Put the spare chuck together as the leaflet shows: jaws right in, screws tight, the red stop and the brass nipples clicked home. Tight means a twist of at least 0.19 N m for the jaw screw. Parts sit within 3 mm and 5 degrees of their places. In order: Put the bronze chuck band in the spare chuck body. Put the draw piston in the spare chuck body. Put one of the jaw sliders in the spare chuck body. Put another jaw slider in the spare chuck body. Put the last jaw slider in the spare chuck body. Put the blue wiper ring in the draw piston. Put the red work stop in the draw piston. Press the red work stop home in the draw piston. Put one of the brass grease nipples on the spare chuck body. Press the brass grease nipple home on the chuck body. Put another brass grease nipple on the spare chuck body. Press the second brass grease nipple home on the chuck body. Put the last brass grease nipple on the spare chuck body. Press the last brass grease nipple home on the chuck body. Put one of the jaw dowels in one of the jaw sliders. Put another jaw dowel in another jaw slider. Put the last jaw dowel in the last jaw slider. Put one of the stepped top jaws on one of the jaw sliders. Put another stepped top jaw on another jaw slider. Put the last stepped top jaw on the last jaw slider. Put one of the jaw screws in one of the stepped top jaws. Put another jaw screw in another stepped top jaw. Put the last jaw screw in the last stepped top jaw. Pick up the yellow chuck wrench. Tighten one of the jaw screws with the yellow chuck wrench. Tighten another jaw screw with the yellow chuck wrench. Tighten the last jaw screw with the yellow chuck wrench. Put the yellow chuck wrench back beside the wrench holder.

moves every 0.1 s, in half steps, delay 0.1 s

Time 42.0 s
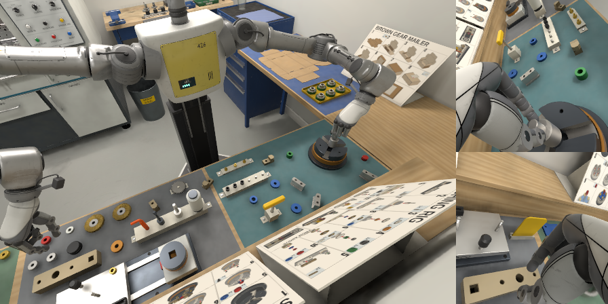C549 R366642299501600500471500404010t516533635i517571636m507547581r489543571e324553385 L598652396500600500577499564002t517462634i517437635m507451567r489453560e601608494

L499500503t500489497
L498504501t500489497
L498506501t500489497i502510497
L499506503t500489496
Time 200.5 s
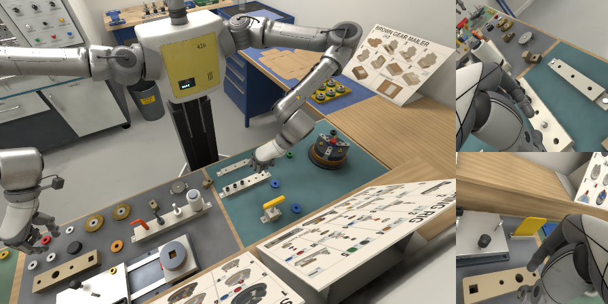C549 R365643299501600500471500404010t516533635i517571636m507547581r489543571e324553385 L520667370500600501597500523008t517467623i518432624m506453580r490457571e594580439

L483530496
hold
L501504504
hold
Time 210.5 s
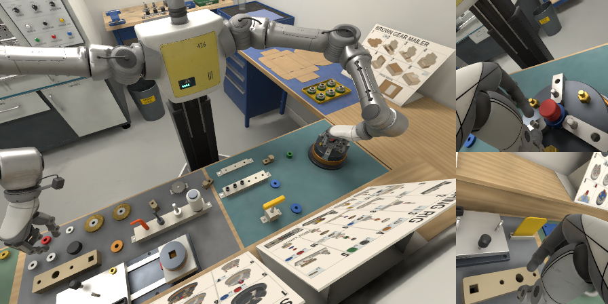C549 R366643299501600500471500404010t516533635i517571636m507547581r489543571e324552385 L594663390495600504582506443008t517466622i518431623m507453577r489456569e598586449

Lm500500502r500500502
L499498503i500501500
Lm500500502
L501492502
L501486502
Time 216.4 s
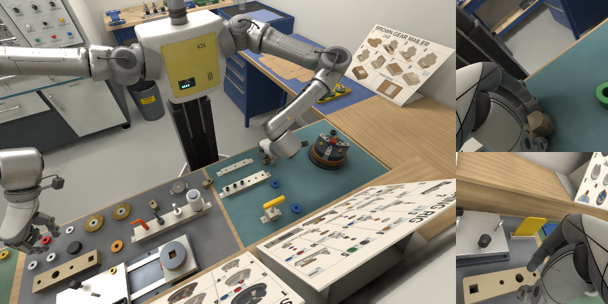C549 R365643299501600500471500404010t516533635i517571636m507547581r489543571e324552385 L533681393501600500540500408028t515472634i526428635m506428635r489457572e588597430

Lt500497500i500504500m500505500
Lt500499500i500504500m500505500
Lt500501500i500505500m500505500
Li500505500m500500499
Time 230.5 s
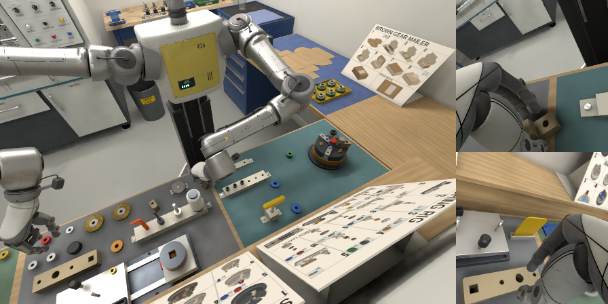C549 R365643299501600500471500404010t516533635i517571636m507547581r489543571e324552385 L466679365500600500580500440035t514475634i526423635m507424636r489456571e550602398

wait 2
Lt500498500i500501500m500502500
L501498504t501495500i500505500m500505500
Lt501495500m500505500
Lt501496500i500505500m500505500
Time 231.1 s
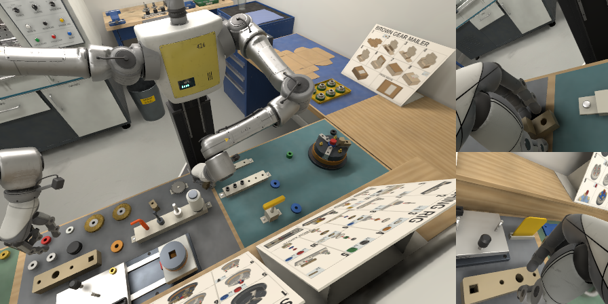C549 R365643299501600500471500404010t516533635i517571636m507547581r489543571e324552385 L466680365500600500580500440033t514474634i526424635m507425636r489456571e549603398

Lt501496500i500505500m500505500
Li500505500m500505500
Lt501496500i500505500m500506500
Lt500501500i500505500m500501499
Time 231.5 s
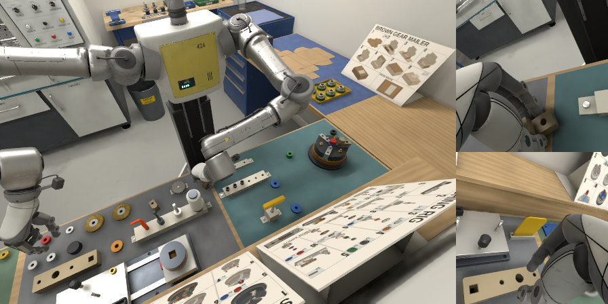C549 R365643299501600500471500404010t516533635i517571636m507547581r489543571e324552385 L466680365500600500580500440021t515469634i526431635m507432636r489456571e549603398

Lt501493498i499503499m500504498r500500499
Lt502484495i498505497m499507496r500500497
L501498502t502477493i498508497m499510496
L501490502t502479493r500500497
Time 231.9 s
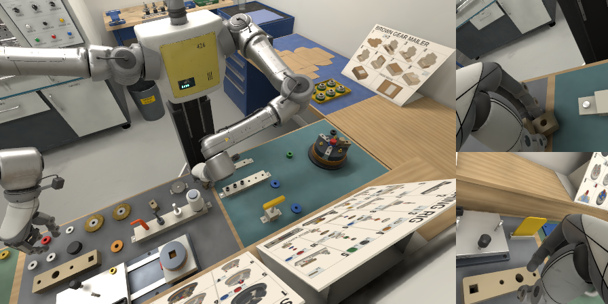C549 R365643299501600500471500404010t516533635i517571636m507547581r489543571e324552385 L466680365500600500580500440018t516468634i526434635m507434635r489456570e549603398

L500480504t502480493i499510497r500500497
L500470504t501481494r500500497
L503464503t501481494r500500497e503478497
L515454505500494500500t501481494r500499497e518466502
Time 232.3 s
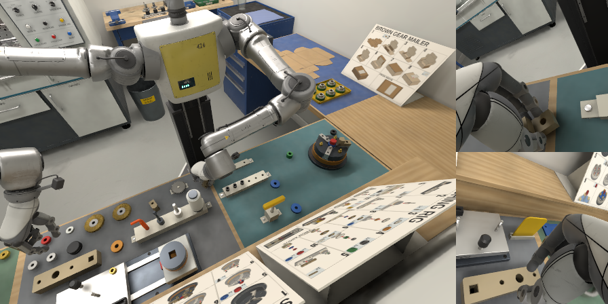C549 R365643299501600500471500404010t516533635i517571636m507547581r489543571e324552385 L466677366500600500580500440017t516466634i526433635m506433635r489456566e550601398

L533448513500486500500t501481494r500499497
L562448523500480500500t501481494r500499497
L588452529500478500500t501481494
L603460534500476500500t501481494r500499498e596464566
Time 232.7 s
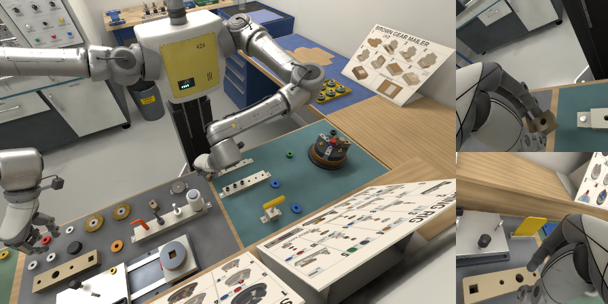C549 R365643299501600500471501404010t516533635i517571636m507547581r489543571e324552385 L473668367501600500585499447017t516466634i526433635m506433635r489455562e559593402

L606466537500474500500t501481494e590468573
L606472537502474499500t501481494r500499499e586472581
L608476536503474501500t501481494e580472585
L608480536503474501500t501481494
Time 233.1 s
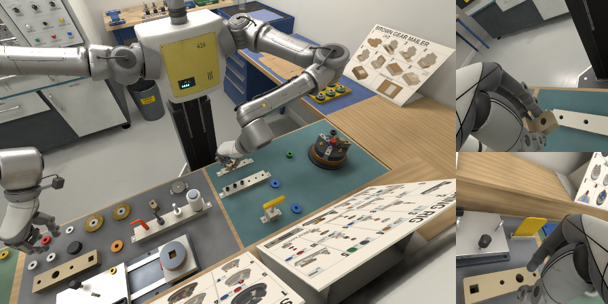C549 R366642299501600500471500404010t516533635i517571636m507547581r489543571e324552385 L494661374501600499593499463017t516466634i526433635m506434635r489454560e579586417

L609482538502474499500t501481494
L609484538502474499500t501481494
L609484538500476500500t500481494e550476597
L610486537500476500500t500481494e542476593
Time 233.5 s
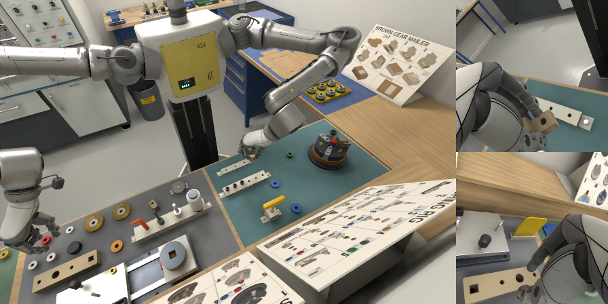C549 R366643299501600500471500404010t516533635i517571636m507547581r489543571e324552385 L513658380500600500598500479017t516466634i526433635m506434635r489454560e593582438

L608486536501474497500t500481494e533474592
L610488535501474497500t500481494e529478592
Re500506494 L608490536500474500500t500481494e522482590
L610490537500474500500t500481494e516478588
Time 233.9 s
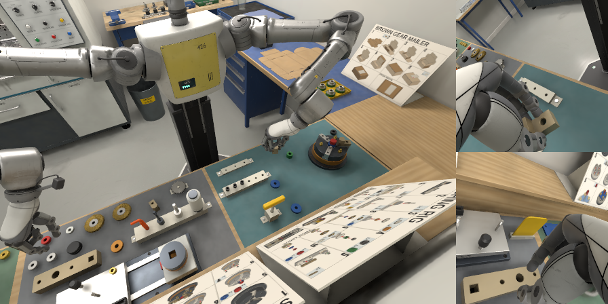C549 R365643299501600500471500404010t516533635i517571636m507547581r489543571e324553385 L536655387500600500600500497017t516466634i526433635m506434635r489454560e601577458

L609496540502474499500t500481494e510488577
L610490535501474497500t500481494e506482573
L608494536499476498500t500481494e503484563
L608496536500476500500t500481494
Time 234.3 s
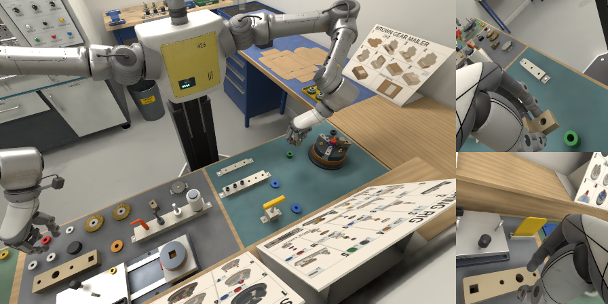C549 R366642299501600500471500404010t516533635i517571636m507547581r489543571e324552385 L561653396500600500598500518017t516466634i526433635m506434635r489454560e604572476

L609496538500474500500t500481494
L603498535502474499500t500481494
L591502532501478497500t500481494
L567504524499484498500t500481494
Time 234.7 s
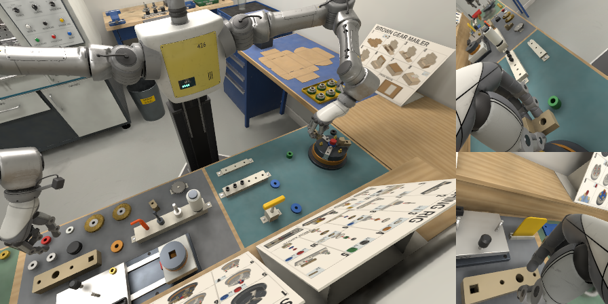C549 R366643299501600500471500404010t516533635i517571636m507547581r489543571e324552385 L581653402500600500594500534017t516466634i526433635m506434635r489454560e604570489

L542504514499490498500t499481494
L520502507t499481494
Lt499481494
Lt499481494
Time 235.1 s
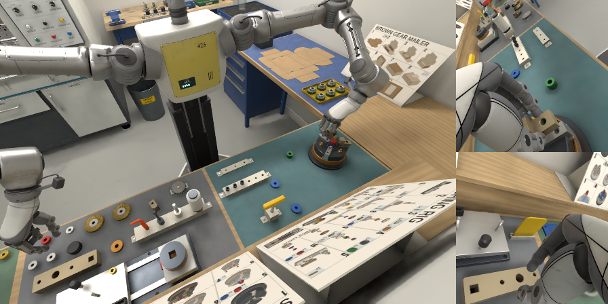C549 R366642299501600500471500404010t516533635i517571636m507547581r489543571e324553385 L593654406500600500590500543017t516467634i526433635m506434635r489454560e603570492

Lt499481494
Lt499481494
Lt499481494
L499500503t499481494
L499504503499500503500t499481494
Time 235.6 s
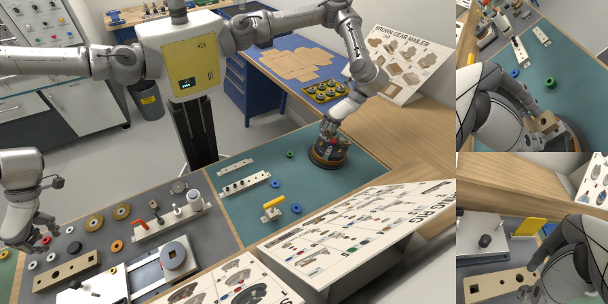C549 R366642299501600500471500404010t516533635i517571636m507547581r489543571e324553385 L594654406501600500590499543017t516467634i526433635m506434635r489454560e603570492

L497508503499502503500t499481494e501502491
L499508503499502503500t499481494
L499506503t499481494
Lt499481494
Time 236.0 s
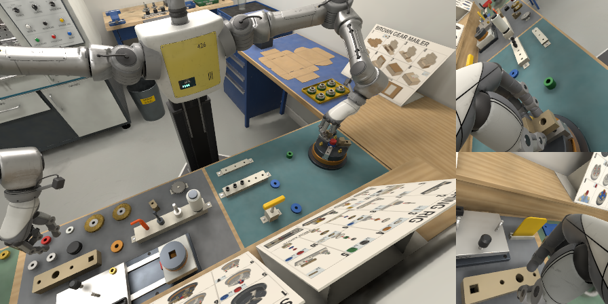C549 R366643299501600500471500404010t516533635i517571636m507547581r489543571e324553385 L593656406499600499591501543017t516467634i526433635m506434635r489454560e603571492

L499500503498500501500t499481494
Lt498481494
Lt498481494
Lt498481494
L499502503500502500500t498481494
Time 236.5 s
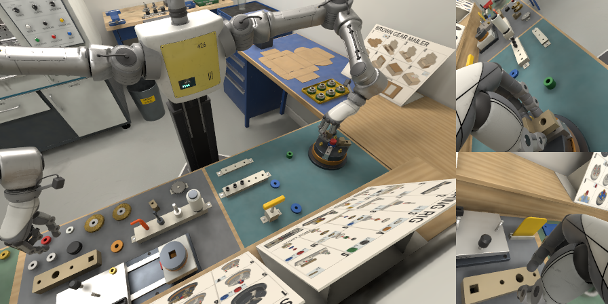C549 R366642299501600500471500404010t516533635i517571636m507547581r489543571e324553385 L593657406499600499591502542017t516467634i526434635m506434635r489454560e603571492

L501508502t498481494
L501512502t498481494
L501512502t498481493
L499512503t498481493
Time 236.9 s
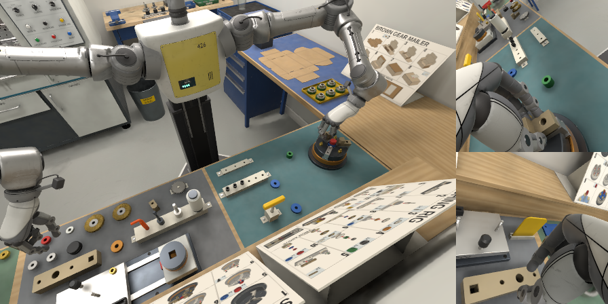C549 R366642299501600500471500404010t516533635i517571636m507547581r489543571e324553385 L593659406498600499591502542017t516467634i526434635m506434635r489454560e604572491

L499510503t498481494
Lt498481494
Lt498481494
Lt498481494
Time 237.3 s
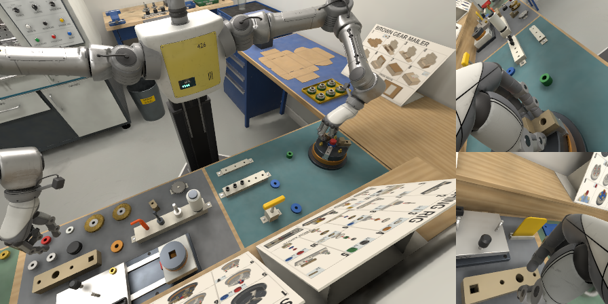C549 R366642299501600500471500404010t516533635i517571636m507547581r489543571e324553385 L593661406499600499591502542017t516467634i526434635m506434635r489454560e604573491

Lt498481493m500509496
Lt499490497i499505498m500505498
Lt500500501i500500501m499500500
Lt500501500i500499500m500499500
Li500499500m500499500
Lt500500499i500499499
Lt500501500i500499500m500499500
Lt499504500i500495500m500495500r500500501
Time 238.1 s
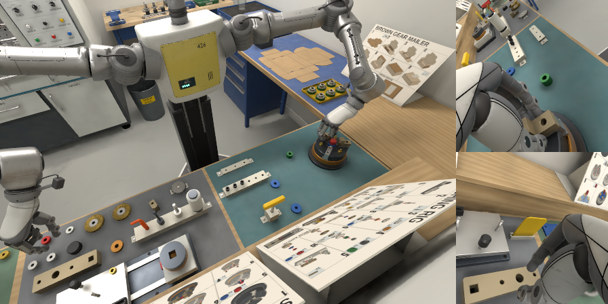C549 R366642299501600500471500404010t516533635i517571636m507547581r489543571e324553385 L593661406499600499591502542021t515469634i526432635m506432636r489454560e604573491

L499500503t499506500i500494500m500493500r500502505
Lt499504500i500495500r500503507
Lt500501500r500502507
Lr500501506
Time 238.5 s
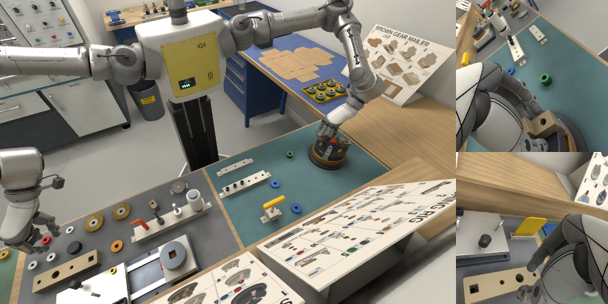C549 R366642299501600500471500404010t516533635i517571636m507547581r489543571e324553385 L593661406499600499591502542032t515474634i526426635m506425636r489456565e604573491

hold
hold
L500496500r500500501
L500490500
L499482503
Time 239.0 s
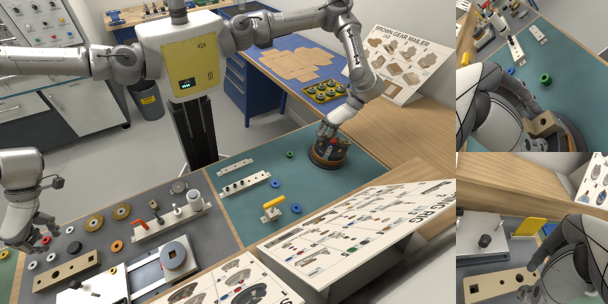C549 R366642299501600500471500404010t516533635i517571636m507547581r489543571e324553385 L593661406499600499591502542032t515474634i526425635m506425636r489457571e604573491

L499470503
L499460503
L486456497t500502500i500498500m500499499
L464458490500498500500
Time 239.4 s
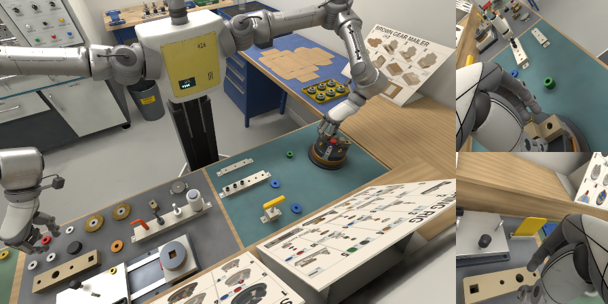C549 R366642299501600500471500404010t516533635i517571636m507547581r489543571e324553385 L593656406499600499591502542032t515474634i526425635m506425636r489457571e603571492

L436466479500496500500m500499500e498480490
L414474471500496500500
L399484466500496500500
L392490464500496500500
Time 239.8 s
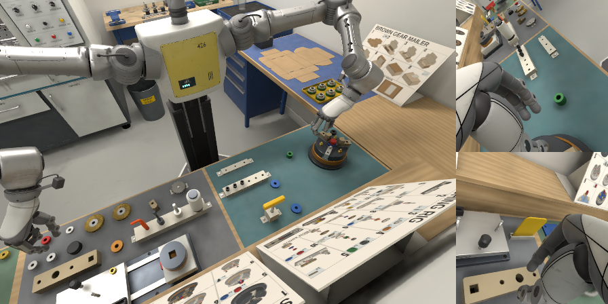C549 R366642299501600500471500404010t516533635i517571636m507547581r489543571e324553385 L582649402499600499590501544036t514476634i526423635m506424635r489457571e603567491

L392494464498494501500
L392496464498494501500e502504448
L395500465e500500444
L395502465498496501500
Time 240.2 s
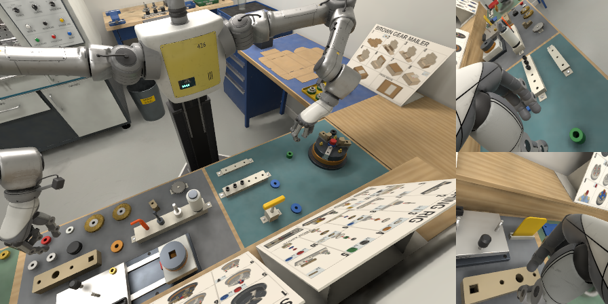C549 R366642299501600500471500404010t516533635i517571636m507547581r489543571e324553385 L560647394500600499588500547036t514476634i526423635m506424635r489457571e603568483

L393504466498494501500
L392502464
L393506466498496501500
L395506465498494501500
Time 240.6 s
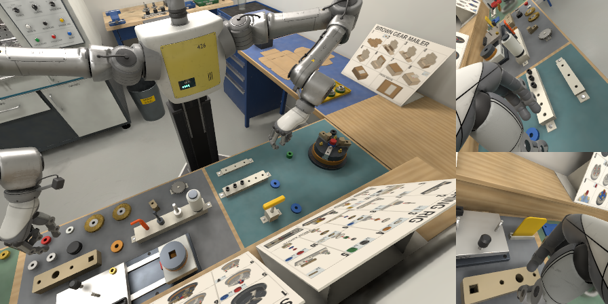C549 R365643299501600500471500404010t516533635i517571636m507547581r489543571e324553385 L538648386500600500587500550036t514476634i526423635m506424635r489457571e603569469

L395508465
L395508465498496501500
L395510465498494501500e468542405
L396510463498494501500e461546404
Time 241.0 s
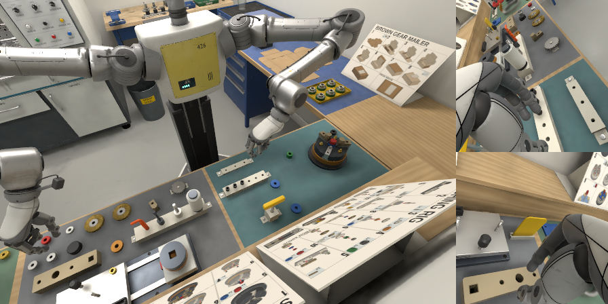C549 R365643299501600500471500404010t516533635i517571636m507547581r489543571e324553385 L519649379500600500585500552036t514476634i526423635m506424635r489457571e599576450

L396510463498494501500
L397512465
L395510465498496501500
L397514465498494501500
